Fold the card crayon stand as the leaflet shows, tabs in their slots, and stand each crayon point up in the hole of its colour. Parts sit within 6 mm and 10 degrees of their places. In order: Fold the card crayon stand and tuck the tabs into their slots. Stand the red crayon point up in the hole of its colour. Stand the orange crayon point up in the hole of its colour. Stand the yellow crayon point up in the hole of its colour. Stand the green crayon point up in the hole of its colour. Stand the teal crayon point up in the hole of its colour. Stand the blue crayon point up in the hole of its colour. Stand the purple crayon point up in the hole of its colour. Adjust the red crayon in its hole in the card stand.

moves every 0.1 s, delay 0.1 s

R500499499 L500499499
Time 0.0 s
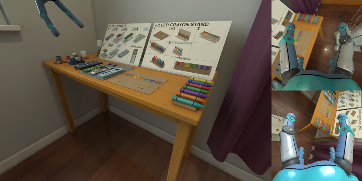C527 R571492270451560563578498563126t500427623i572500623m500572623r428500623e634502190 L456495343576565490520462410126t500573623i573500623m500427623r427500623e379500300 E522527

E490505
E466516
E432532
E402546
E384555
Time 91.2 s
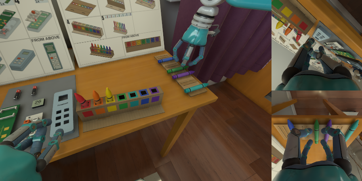C547 R546570347487599495459490409037t500475623i525500623m500525623r474500624e603511297 L453564270491556583506583445000t500478611i518500630m500475630r483500631e391537197 E480547

R500499499
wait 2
R500503499
R501508499
R501512499500501500500
R500513499t500504500i495500500m500495500r505500500
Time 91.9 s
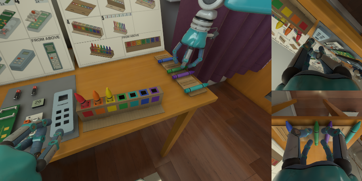C547 R546573347487599495459490409037t500475623i525500623m500525623r474500624e602512297 L453564270491556583506583445000t500478611i518500630m500475630r483500631e391537197 E480547

R500511499t500505500i494500500r506500500
R500507499t500505500i494500500m500495500r506500500
R500503500t500505500i494500500m500494500r506500500
Rt500499500i495500500m500494500r506500500
Rt500499500i495500500m500494500r506500500
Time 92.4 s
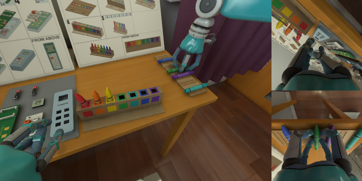C547 R546577348487599496458491410025t500481623i518500623m500519624r481500624e601514296 L453564270491556583506583445000t500478611i518500630m500475630r483500631e391537197 E480547

Ri500500499m500494500r502500499
Rt500504499i495500498m500495498r506500497
Rt500507498i491500496m500491495r511500495
Rt500510496i486500493m500486492r516500492
hold
R500498498
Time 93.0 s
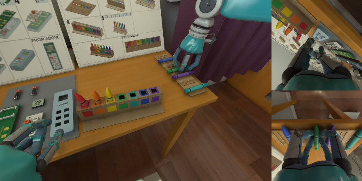C547 R546577347487599496458491410020t500482623i515500623m500515623r483500623e601514296 L453564270491556583506583445000t500478611i518500630m500475630r483500631e391537197 E480547

R500493498i488500494r514500493
R500483499
R500475500
R500476500
R500481500
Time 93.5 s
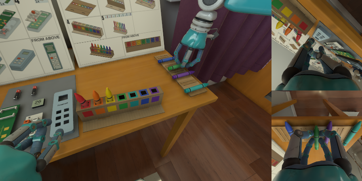C547 R546571347487599495458490410019t500482622i515500622m500514623r484500623e603512297 L453564270491556583506583445000t500478611i518500630m500475630r483500631e391537197 E480547

R500489500m500489494
hold
hold
R497495496504496500500
R492490491510491500500
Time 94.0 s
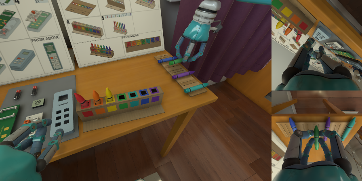C547 R546566347487599495459490410019t500482622i515500622m500514622r484500623e604510297 L453564270491556583506583445000t500478611i518500630m500475630r483500631e391537197 E480547

R486484485517483500500
R480480480524476501500
R475477475529472501500
R473476472531469501500
R470478470532468501500e511504487
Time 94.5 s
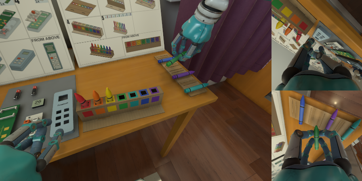C547 R539559341485596521487520403019t500482622i515500622m500514622r484500623e611508293 L453564270491556583506583445000t500478611i518500630m500475630r483500631e391537197 E480547

R469481470532468501500i487501494m500490496r515501493e507509486
R468484469532468501500
R467486469533468501500
R466488469533468501500
R466490469533468501500i487501494m500489495r514501493
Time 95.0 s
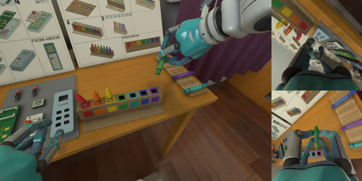C547 R519549324455567559542574448019t500482622i515500623m500515623r484500623e615512286 L453565270491556583506583445000t500478611i518500630m500475630r483500631e391537197 E480547

R466494470532469501500i487501494r514501493
R467498470532469501500i487501494r514501493
R467501471532469501500i487501493r514501493
R469503473529471501500i487501493r514501493
R475505478523477501500i487501493m500490495r514501493
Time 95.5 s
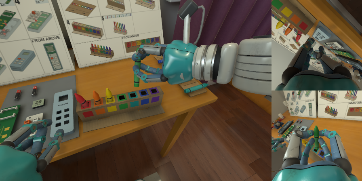C547 R501546308423534554551583521019t500482622i515500623m500515623r484500623e614519281 L453565270491556583506583445000t500478611i518500630m500475630r483500631e391537197 E480547

R483505485516484501500t500508496i487501493r514501493
R491504491509491500500i487502493r514502493
R497503497503497500500i487502493r514502493
R499501500501499500500i487502494r514502493
Ri487502494r514502493
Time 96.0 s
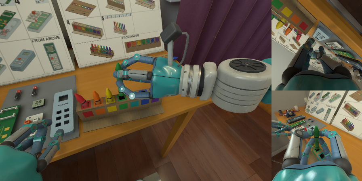C547 R490549299408519534537570561019t500483622i515500622m500515623r484500623e610523280 L453565270491556583506583445000t500478611i518500630m500475630r483500631e391537197 E480547

Ri487502493r514502493
Ri487502493r514502493
Ri487502493r514502493
Ri487502493r514502493
Ri487502493r514502493
Ri487502493r514502493
Ri487502493r514502493
R501501499i487502493r514502493
R502503499i487502493r514502493
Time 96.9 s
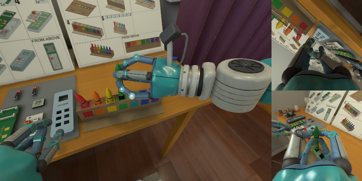C547 R490549299408519534537570561019t500483622i515500622m500515623r484500623e610523280 L453565270491556583506583445000t500478611i518500630m500475630r483500631e391537197 E480547

R502504500i487502493r514502493
R500504500i487502493r514502493
R499505500i487502493r514502493
R498505500i487502493r514502493
R499505500i487502493r514503493
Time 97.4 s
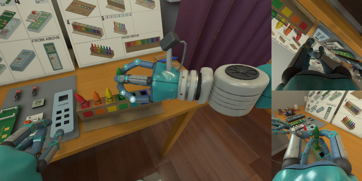C547 R490552299408519534537570561019t500483622i515500622m500515623r484500623e610525278 L453565270491556583506583445000t500478611i518500630m500475630r483500631e391537197 E480547

R501505500i487503493r514503493
Ri487503493r514503493
R501500499i487503493r514503493
Ri487503493r514503493
Ri487503493r514503493
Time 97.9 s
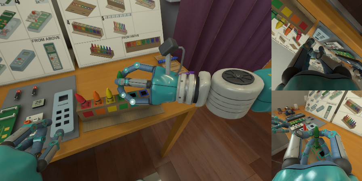C547 R491554299408519534537570561019t500483622i515500622m500515623r484500623e610527276 L453565270491556583506583445000t500478611i518500630m500475630r483500631e391537197 E480547

R500500500i487503493r514503493
R500504500i487503493r514503493
R500509500i487503493r514503493
R500511499i487503493r514503493
R500510499t500506498i490502495m500492497r511502495
R500506500t500502499i496501498m500497499r504501498
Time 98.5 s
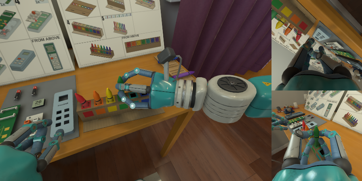C547 R490559299408519534537570561019t500483622i515500622m500515623r484500623e609529273 L453565270491556583506583445000t500478611i518500630m500475630r483500631e391537197 E480547

Rt500499500i501500500m500501500r499500500
Rt500498500i502500500m500502500r498500500
Rt500497500i503500500m500503500r497500500
Rt500496500i504500500m500504500r496500500
Rt500494500i507500500m500509500r492500500
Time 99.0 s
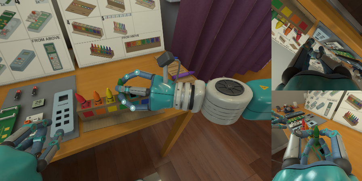C547 R490560299408519534537570561024t500480623i518500623m500517623r482500623e609531271 L453565270491556583506583445000t500478611i518500630m500475630r483500631e391537197 E480547

Rt500496500m500507500r494500500
Rt500499501
Rr499500500
hold
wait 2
R502497498
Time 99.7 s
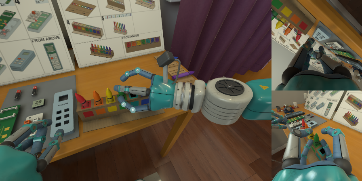C547 R490560299408519534537570561036t500476624i525500623m500525623r475500623e609531271 L453565270491556583506583445000t500478611i518500630m500475630r483500631e391537197 E480547

R506495497
R512491496
R518486495499501500500e518490494
R523482495495505500500e522486495
R527482497489511500500t500499500r499500500e522482497
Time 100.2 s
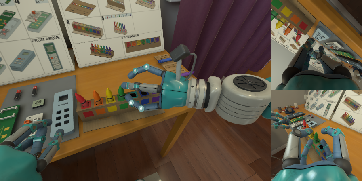C547 R497555298409520535538571559036t500476624i525500623m500525623r475500623e614527270 L453565270491556583506583445000t500478611i518500630m500475630r483500631e391537197 E480547

R528487502481518500500e518484497
R528494507475524500500e512490495
R528499511471529500500e506495496
R528502512469531499500e501499498
R528504513468531499500
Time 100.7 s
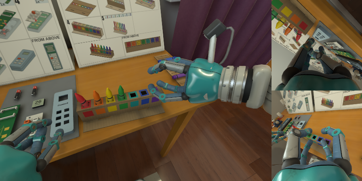C547 R511551301425537556551585513037t500475624i525500623m500525623r474500623e622520268 L453565270491556583506583445000t500478611i518500630m500475630r483500631e391537197 E480547

R528505513468531499500
R528504514468531499500
R529504514468532499500
R529506514468532498500
R530509515468531498500e495497511
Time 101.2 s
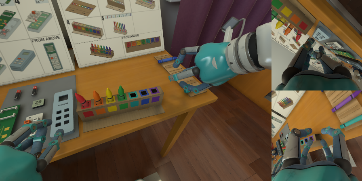C547 R530555309465577554531564429037t500475624i525500623m500525623r474500623e621519272 L453565270491556583506583445000t500478611i518500630m500475630r483500631e391537197 E480547

R533512517468531499500e499496507
R535516518468531499500
R535518518469530499500
R533519517471528499500
R527517513477522500500
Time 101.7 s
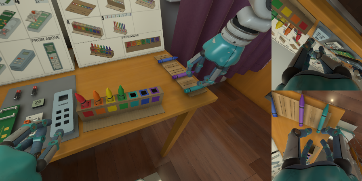C547 R547563317485597518484515403037t500475624i525500623m500525623r474500623e620516276 L453565270491556583506583445000t500478611i518500630m500475630r483500631e391537197 E480547

R519513509484515500500
R510509504492508500500
R503505501497503500500
R501502500
hold
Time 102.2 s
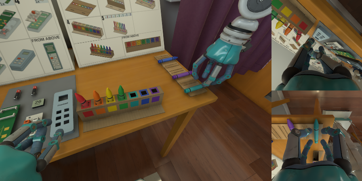C547 R556570321487599494459489409037t500475624i525500623m500525623r474500623e619517277 L453565270491556583506583445000t500478611i518500630m500475630r483500631e391537197 E480547

hold
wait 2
R500503500
R500508500
R500512500500501500500
R501514500t500505500i496500501m500495500r505500500
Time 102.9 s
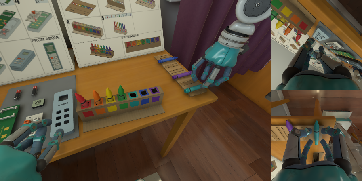C547 R556573321487599495459490409037t500475624i525500623m500525623r474500623e619517277 L453565270491556583506583445000t500478611i518500630m500475630r483500631e391537197 E480547

R500512500t500506500m500494500r506500500
R500508499t500506500i495500500m500494500r506500500
R500504499t500506500i494500500m500494500r506500500
R500502499t500506500i494500500m500494500r506500500
Rt500506500i494500500m500499500r506500500
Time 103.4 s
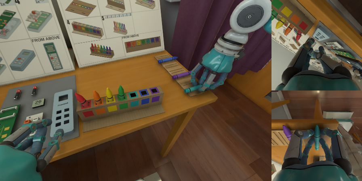C547 R556577321487599496458490410024t500482624i519500624m500519624r481500624e618519276 L453565270491556583506583445000t500478611i518500630m500475630r483500631e391537197 E480547

Rt500501499i500500499m500499499r506500499
Rt500504498i495500498m500494498r504500498
Rt500507496i490500495m500488495r508500495
Rt500510495i485500493m500484492r512500493
Rt500511495i484500493m500484492r513500493
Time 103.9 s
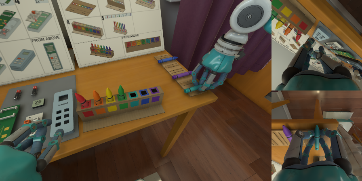C547 R556577321487599495459490410019t500484623i518500623m500517624r485500623e618519276 L453565270491556583506583445000t500478611i518500630m500475630r483500631e391537197 E480547

R499498499e498503498
R500493499i486500494m500485493r512500494
R500484499
R500476499
R500476500
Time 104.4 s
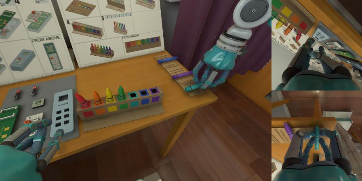C547 R556573321487599495458490410018t500485623i517500623m500516623r485500622e618519276 L453565270491556583506583445000t500478611i518500630m500475630r483500631e391537197 E480547

R500481500
R500489500
hold
hold
hold
R496495498505496500500
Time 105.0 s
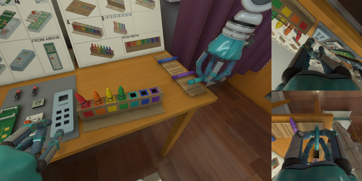C547 R556567321487599495458490410018t500485623i517500623m500516623r485500622e620516278 L453565270491556583506583445000t500478611i518500630m500475630r483500631e391537197 E480547

R491490496510490500500
R486485493517483500500
R480480490524477500500
R474476488529472500500e506499494
R471475487532470501500i485500493m501486494
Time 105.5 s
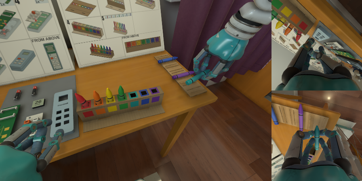C547 R550561319486598517482514403018t500485623i517500623m500516623r485500622e622514277 L453565270491556583506583445000t500478611i518500630m500475630r483500631e391537197 E480547

R469478486533468501500
R469482486532469501500
R471486488528473501500e500511487
R474488490524477501500e493534464
R476490491523478500500e490541450
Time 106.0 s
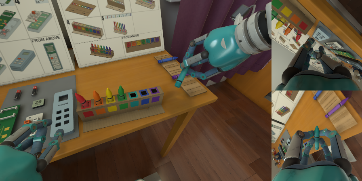C547 R532550313464575555532566432018t500485623i517500623m500516623r485500623e623516272 L453565270491556583506583445000t500478611i518500630m500475630r483500631e391537197 E480547

R473491490527475500500m501486493e496522465
R468492488531471500500e504502487
R465495488533468501500e505495501
R465498488533468501500m501486493e503491515
R465501487532469501500m501486493e497491525
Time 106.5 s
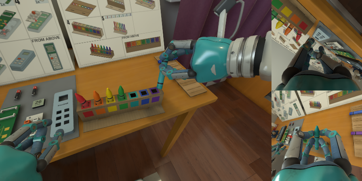C547 R517546308437547562551585488018t500485623i517500623m500516623r485500623e622526259 L453565270491556583506583445000t500478611i518500630m500475630r483500631e391537197 E480547

R467503488529471501500m501486493e492494527
R474505491523477500500m501486493e490500518
R482506494516484500500m501486493e490503509
R490504496509491500500m502486493r512500495e494503504
R496503498504496500500m502486493e497502501
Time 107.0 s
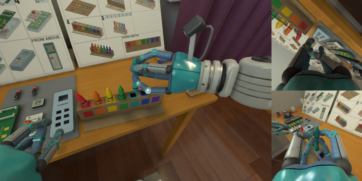C547 R499548301409518537538571559018t500485623i517500623m500516623r485500623e618524269 L453565270491556583506583445000t500478611i518500630m500475630r483500631e391537197 E480547

Rm502486493
Rm502486493
Rm502486493
Rm502486493
Rm502486493
Rm502486493
Rm502486493
Rm502486493
Rm502486493
R501501500499500499500i485499493m502486493r512499494
R502503500499500498500i485499493m502486493r512499494
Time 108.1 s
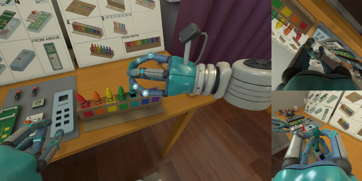C547 R498549301408517534536569563018t500485623i517500623m500516623r486500623e617525270 L453565270491556583506583445000t500478611i518500630m500475630r483500631e391537197 E480547

R501504501500500498500i485499493m502486493r512499494
R500504501500500498500i485499493m502486493r512499494
R498505500i485499493m502486493r512499494
R498506500i485499493m502486493r512499494
R499506500i485499493m502486493r512499494
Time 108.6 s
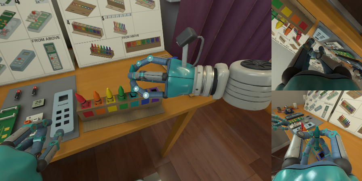C547 R498552301408521534538568562018t500485623i517500623m500516623r486500623e616524271 L453565270491556583506583445000t500478611i518500630m500475630r483500631e391537197 E480547

R501505499i485499493m502486493r512499494
Ri485499493m502486493r512499494
Ri485499493m502486493r512499494
R500499500i485499493m502486493r512499494
Ri485499493m502486493r512499494
R500500500i485499493m502486493r512499494
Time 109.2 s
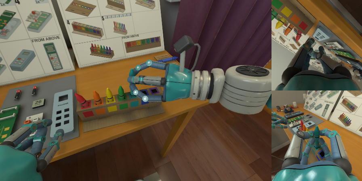C547 R498554301408521534538568562018t500485623i517500623m500516623r486500623e616526269 L453565270491556583506583445000t500478611i518500630m500475630r483500631e391537197 E480547

R500504500i485499493m502486493r512499494
R500508500i485499493m502486493r512499494
R500510499i485499493m502486493r512499494
R500510499t500507497i489499495m502489495r509499496
R500506500t500503499i496500499m501496499r503500499
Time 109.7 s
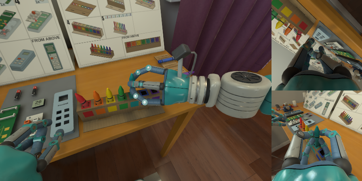C547 R498558301408521534538569562018t500485623i517500623m500516623r486500623e615528267 L453565270491556583506583445000t500478611i518500630m500475630r483500631e391537197 E480547

Rt500499500i501500500m500501500r499500500
Rt500498500i502500500m500502500r498500500
Rt500497499i503500499m500503499r497500499
Rt500496500i504500500m500504500r496500500
Rt500492500i508500500m500508500r491500500
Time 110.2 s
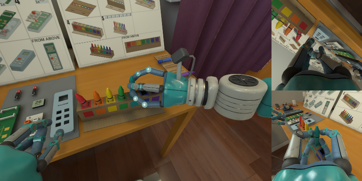C547 R498560301408521534538569562024t500481623i520500623m500519623r483500623e614530265 L453565270491556583506583445000t500478611i518500630m500475630r483500631e391537197 E480547

Rt500494500i505500500m500506500r493500500
Rt500497500i502500500
hold
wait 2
R503498498
R506496497
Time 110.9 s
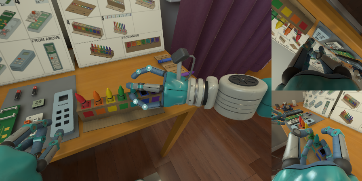C547 R498560301408521534538569562036t500475623i525500623m500525623r475500623e614530265 L453565270491556583506583445000t500478611i518500630m500475630r483500631e391537197 E480547

R512491496
R517485496499501500500
R521482499494505500500
R522482505489511500500t500499500i501500500r499500500
R521488515482518500500
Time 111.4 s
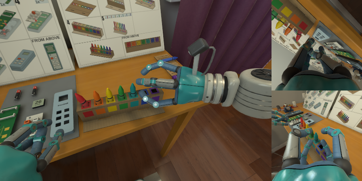C547 R505554300409522536541571558036t500475623i525500623m500525623r475500623e622523264 L453565270491556583506583445000t500478611i518500630m500475630r483500631e391537197 E480547

R518494525476525500500
R516500532471529500500e496494517
R515503535469531499500e490498520
R515504536468532499500e486499523
R515504536468532499500e483498526
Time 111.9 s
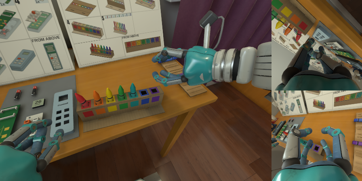C547 R516552315433545559554584497037t500474623i525500624m500525623r475500623e623517272 L453565270491556583506583445000t500478611i518500630m500475630r483500631e391537197 E480547

R515505537468532499500e480497528
R516505537468531499500e478496528
R516507538468531499500
R517509540468532499500
R518512543468532499500
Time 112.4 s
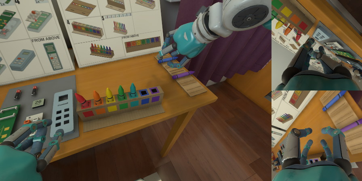C547 R525556333465577553532563429037t500474623i525500624m500525623r474500623e612515287 L453565270491556583506583445000t500478611i518500630m500475630r483500631e391537197 E480547

R519515544469531499500
R517516542472528499500
R516516538476524499500
R515516533479521499500
R513515527483517500500
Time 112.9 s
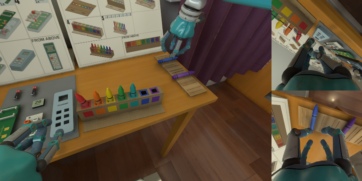C547 R536565358486598511478507403037t500474623i525500624m500525623r474500623e595512301 L453565270491556583506583445000t500478611i518500630m500475630r483500631e391537197 E480547

R509511517489512500500
R505507507496506499500
R503503502499502499500
hold
hold
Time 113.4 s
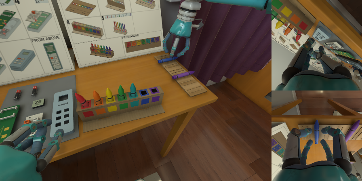C547 R539571365487599494460490409037t500474623i525500624m500525623r474500623e583510306 L453565270491556583506583445000t500478611i518500630m500475630r483500631e391537197 E480547

hold
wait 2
R501503499
R500507499501501500500
R500511499
R501513499500501500500t500505500i495500500m500495500r504500500
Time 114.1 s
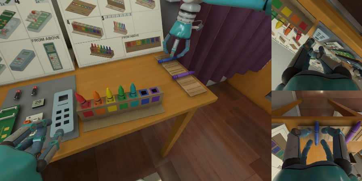C547 R539572365487599495459490409037t500474623i525500624m500525623r474500623e583510306 L453565270491556583506583445000t500478611i518500630m500475630r483500631e391537197 E480547

R500511499t500506500i494500500m500494500
R500507499t500506500i494500500r505500500
R500503499t500506499i494500499m500494499r505500500
Rt500506500i494500500m500494500r505500500
Rt500505500m500495500r505500500
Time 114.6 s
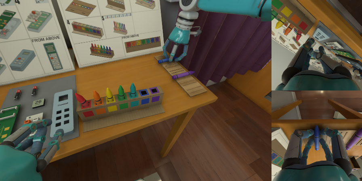C547 R540577366487599496458491410025t500481623i520500623m500519623r479500623e582512305 L453565270491556583506583445000t500478611i518500630m500475630r483500631e391537197 E480547

Rt500499500i501500500m500500499r505500500
Rt500499499i501500499m500500499r505500500
Rt500504498i495500498m500495498r502500499
Rt500508498i490500497m500490497r506500497
Rt500511496i485500494m500485494r511500494
